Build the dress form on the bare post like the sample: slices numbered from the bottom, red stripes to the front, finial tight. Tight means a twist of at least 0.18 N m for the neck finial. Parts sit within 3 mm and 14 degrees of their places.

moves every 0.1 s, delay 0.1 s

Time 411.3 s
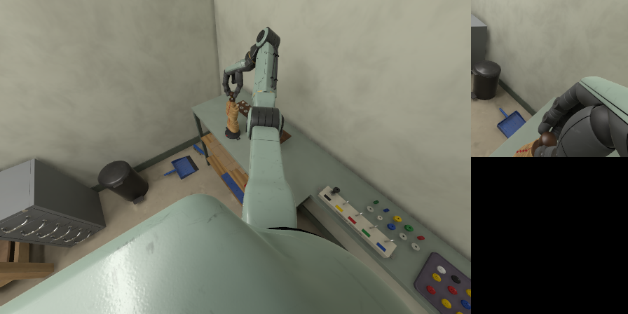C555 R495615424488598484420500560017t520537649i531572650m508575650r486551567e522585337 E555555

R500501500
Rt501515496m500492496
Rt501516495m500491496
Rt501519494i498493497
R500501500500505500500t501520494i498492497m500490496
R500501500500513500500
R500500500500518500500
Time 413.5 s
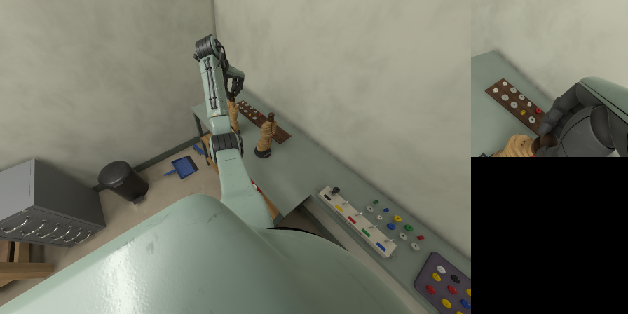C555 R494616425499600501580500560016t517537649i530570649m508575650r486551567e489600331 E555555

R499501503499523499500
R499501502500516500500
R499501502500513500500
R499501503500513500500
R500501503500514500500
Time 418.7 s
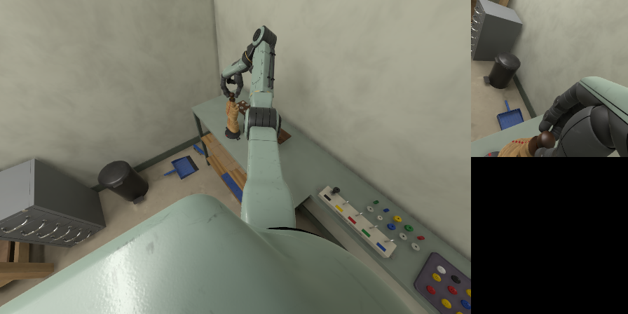C555 R495615424500600501406500533020t519534649i531574650m508574651r487548580e520585337 E555555

R501500499499518500500t501516496i499495498m499494497r500500496
R501500499500522500500t502519494i499492497m499491496
R500500499501522500500t502517495r500500496
R500500500500526500500t502517495i499491497m500490496r500500497
R500500500500534500500r500500497
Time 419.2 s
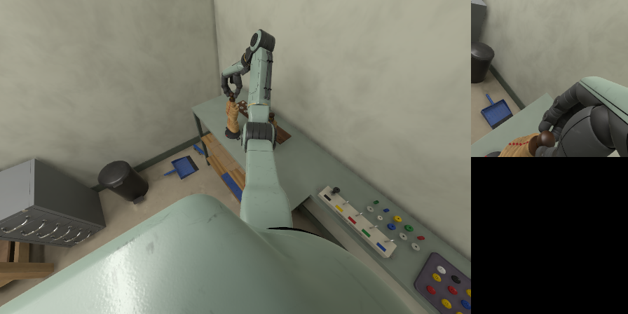C555 R496615424500600500423500564017t519538648i531574650m508573650r487548575e517601332 E555555

R500499500500539500500r500501497
R499500500500542500500r500501497
R500500500500543500500
R500500500499544499500m499492497r500501497
R499500500499546499500
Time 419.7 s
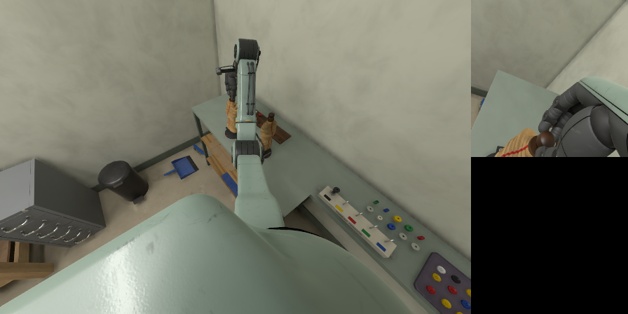C555 R496615424499600500490500599017t519537648i531574649m508573650r487549571e506613327 E555555

R499500500500546499500
R500500501500545499500r500502498
R500500501499543499500
R500500501499540499500
R500500501499537499500
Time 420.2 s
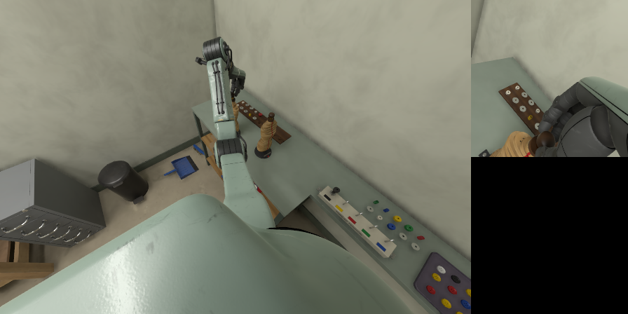C555 R496615424499600500568500574016t519537648i531573649m508573650r487552567e492605329 E555555

R500499500499532499500
R501499500499525499500
R501499500499520499500
R501499500500518500500
R501500501500517500500
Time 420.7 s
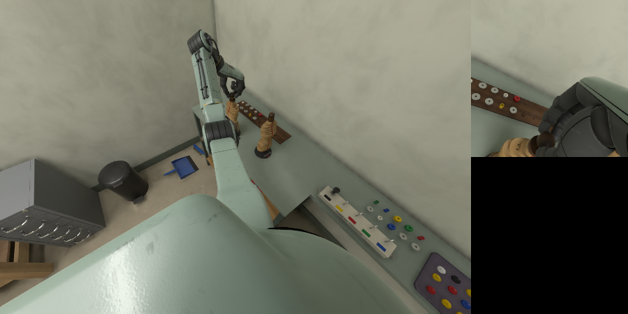C555 R496615424500600500595500531016t519537648i531573649m508573650r487552567e487590333 E555555

R501500501500517500500
R501499500500513500500
hold
hold
Rt504517495
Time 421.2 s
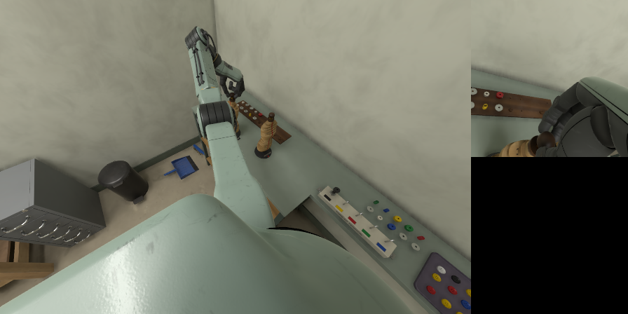C555 R495615424500600501600500509016t518537648i531573649m508573650r487552567e486579335 E555555

R501500500t502508498i499496499m500496498
R501500500499498500500t499500500i500501500m500501500
R501500500499492500500
R501500500500485501500t500499500i500501500m500501500
R500501500500482501500i500501500m500501500
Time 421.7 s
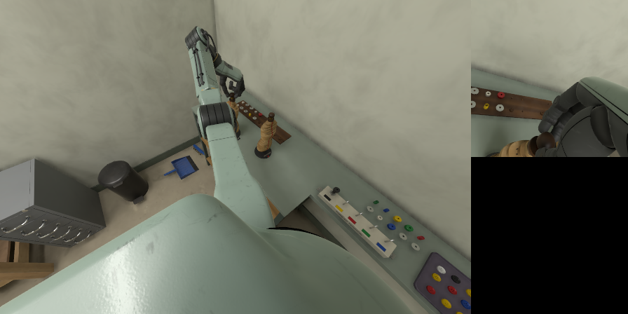C555 R495615424500600500598500518020t518535649i531574649m508574650r487552567e487586334 E555555

R500500499500482500500t500499500i500502500m500502500
R500500499500482499500t500498500i500503500m500503500
R500501500500479500500t500498499i500502500
R500501500500473500500r500500501
R500500500500467500500t500501500i500501500m500502500r500498505
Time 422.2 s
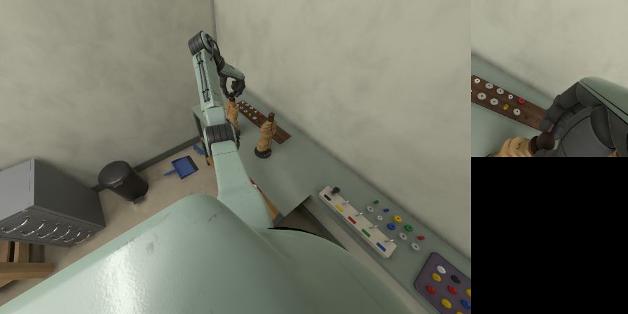C555 R495615424500600500585500553025t518533648i531577649m508577650r487552567e490602330 E555555

R500500499500462500500t501501501i500502500r500498506
R500500499500459500500r500499506
R500500500500457501500r500499506
R501499501500455501500r500499506
R501500500500454501500r500499505
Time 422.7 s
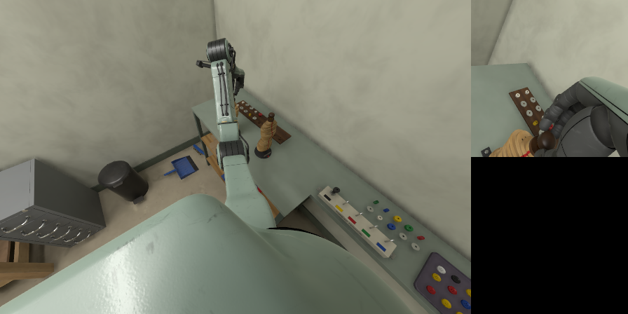C555 R495615424501600500524500597026t519533649i531579649m508579650r487549576e502613327 E555555

R500500500500455501500
R500500500500456501500i499500501
R501499500499457501500
R502499500499459501500
R501499500500462502500
